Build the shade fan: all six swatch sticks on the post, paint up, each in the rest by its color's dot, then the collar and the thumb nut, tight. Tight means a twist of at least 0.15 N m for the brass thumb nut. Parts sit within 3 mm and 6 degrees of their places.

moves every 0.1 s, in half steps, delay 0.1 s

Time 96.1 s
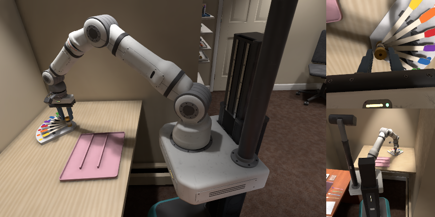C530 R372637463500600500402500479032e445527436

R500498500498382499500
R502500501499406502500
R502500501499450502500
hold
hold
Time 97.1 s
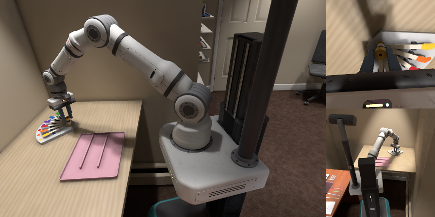C530 R372637463500600500442500419025e445527437

hold
R500500500500526500500
R500500500501568498500
R500500500501604498500
R500500500501616498500
R500500500502618501500
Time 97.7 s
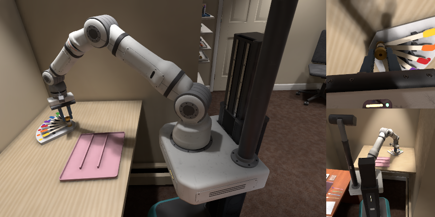C530 R372637463500600500410500457025e445527437

R500500500503618499500
R500500500501618498500
R500500500500618500500
R500500500500620500500
R500500500500620500500
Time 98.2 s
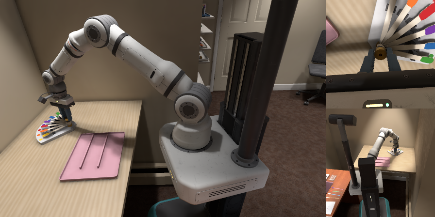C530 R372637463500600500416500555025e445527437

R500498500500618500500
R500500500500618500500
R500500500500618500500
R500500500500620500500
R500500500501620498500
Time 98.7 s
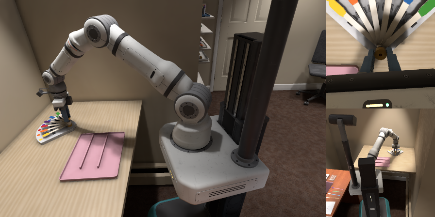C530 R372637463500600500504500600025e445527437

R500500500501618498500
R500500500500618500500
R500500500500618500500
R500500500500618500500
R500500500500618500500
